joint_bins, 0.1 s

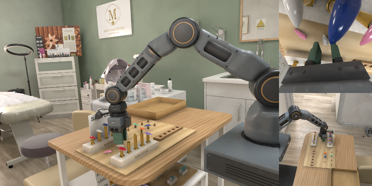R joints -27 49 85 0 47 -1, 528 239 44, -1 -1 -100, 47 -88 0, 27. Torso joints 518. Base. Camera -126 741 391, 71 -68 -19, -70 -71 -5

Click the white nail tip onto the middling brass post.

128 129 128 128 127 127 73 128 128 128 128
